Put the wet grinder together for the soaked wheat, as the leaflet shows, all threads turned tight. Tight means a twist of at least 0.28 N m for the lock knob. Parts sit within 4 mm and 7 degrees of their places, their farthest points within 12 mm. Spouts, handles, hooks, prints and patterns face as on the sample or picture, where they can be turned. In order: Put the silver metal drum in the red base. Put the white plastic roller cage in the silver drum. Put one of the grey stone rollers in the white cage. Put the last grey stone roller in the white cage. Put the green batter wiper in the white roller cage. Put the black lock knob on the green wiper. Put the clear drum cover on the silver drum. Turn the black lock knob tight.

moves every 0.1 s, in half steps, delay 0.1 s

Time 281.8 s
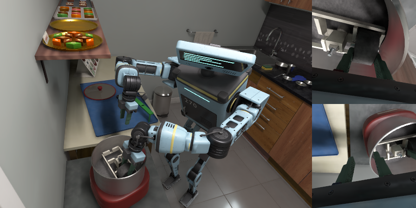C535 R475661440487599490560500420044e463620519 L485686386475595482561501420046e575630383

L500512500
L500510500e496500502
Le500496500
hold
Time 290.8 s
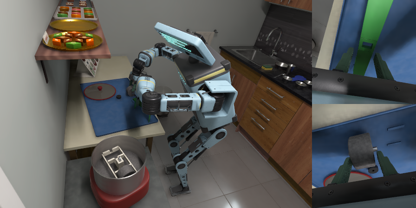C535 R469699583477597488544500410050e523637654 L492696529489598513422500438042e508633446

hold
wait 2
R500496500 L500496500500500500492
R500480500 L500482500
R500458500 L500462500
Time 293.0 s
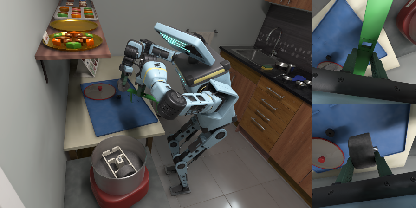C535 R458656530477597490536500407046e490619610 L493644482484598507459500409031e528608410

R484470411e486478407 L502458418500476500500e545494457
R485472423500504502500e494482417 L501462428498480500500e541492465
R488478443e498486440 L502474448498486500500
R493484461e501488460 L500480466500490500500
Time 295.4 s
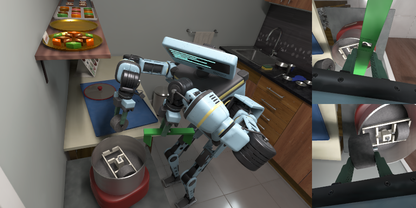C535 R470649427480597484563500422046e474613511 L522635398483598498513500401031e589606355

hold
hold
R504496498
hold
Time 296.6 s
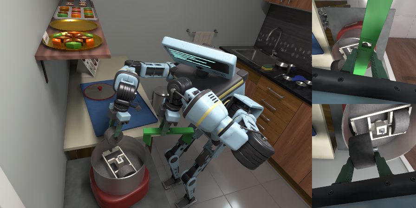C535 R465659413476595482561500421046e478617500 L522634399483598498513500401031e588606355

R498564496
R502552500
R502538502
R502518502
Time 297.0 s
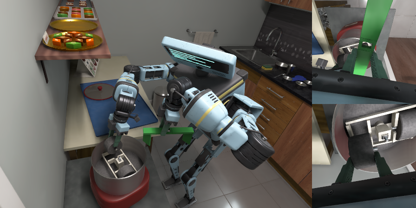C535 R464672412475595481560500420046e478624499 L522634399483598498513500401031e588606355

hold
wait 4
R502494502
hold
hold
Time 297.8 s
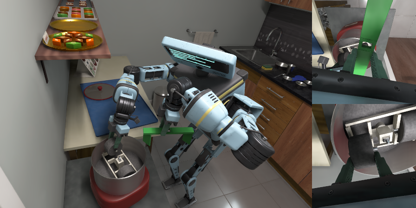C535 R464674412475595481560500420046e477626499 L522634399483598498513500401031e588606355

hold
R500506502
R500518502500500502500
R500528502
R500532500
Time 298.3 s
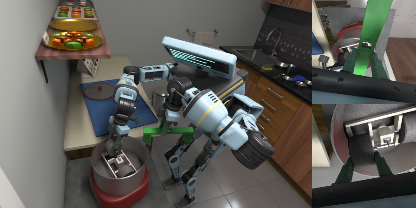C535 R464676412475595481560500420046e477627499 L522634399483598498513500401031e588606355

R500534500
R502532500
R502526500
R502520500
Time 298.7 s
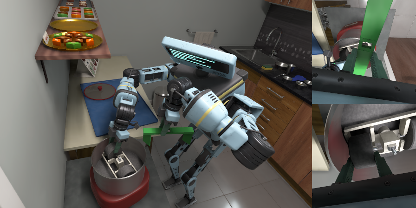C535 R464684412475595481560500420046e477631499 L522634399483598498513500401031e588606355

R500516500
R500514500
R502514500
R502510500
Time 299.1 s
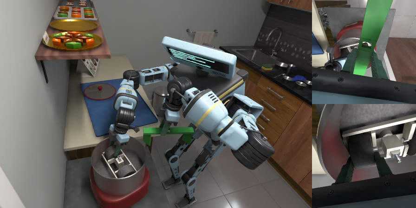C535 R464689412475595481560500420046e477633499 L522634399483598498513500401031e588606355

R502504502
R500498502
hold
hold
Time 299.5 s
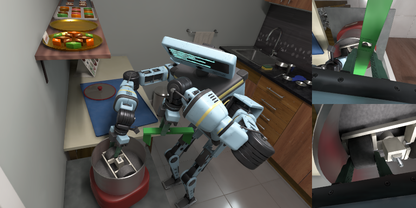C535 R464691412475595481560500420046e477634499 L522634399483598498513500401031e588606355

R500502500500500500510
hold
hold
hold
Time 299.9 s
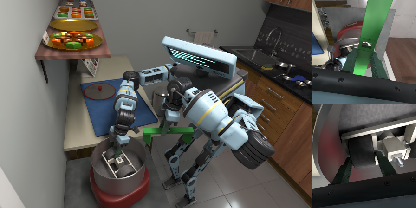C535 R464691412475595481560500420056e477634499 L522634399483598498513500401031e588606355

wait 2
R500490500
R500472500
R500452500
R500434500
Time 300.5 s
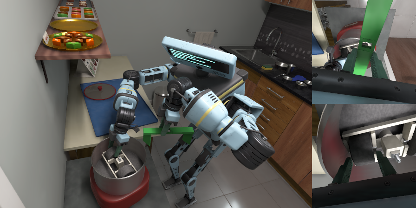C535 R464687412475595481560500420056e477633499 L522634399483598498513500401031e588606355

R500424506 L490502499500498500500
R501420512 L472508498500492500500
R506430534 L450518497500486500500
R510448563 L428524495498480502500
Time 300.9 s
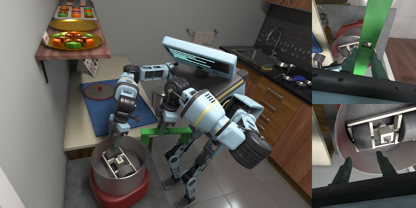C535 R464673413475595481561500420056e477625501 L519635398483598497515500401031e586606356

R510466585 L412528494498476502500
R514474593 L402530493498474502500
R514480591 L398534493498472502500e431506539
R512482583 L396534491500472502500e431504545
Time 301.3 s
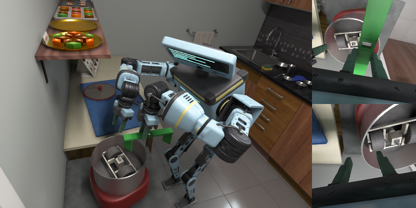C535 R467664432475595480561500420056e471620516 L499642397483598493534499406031e574608361

R511486567 L398536491500472502500e428508551
R509490545 L402536491498472504500e428514555
R504496526 L414546492498476504500e436518552
R501498510 L438552496498484502500
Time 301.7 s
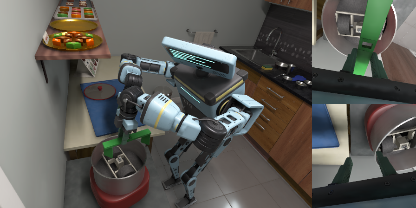C535 R470661445475595480561500420056e468619529 L477650395484598489553499415031e558610372

L464560497500490502500
R502500500 L484568499
R500500500 L494570498
L500570498
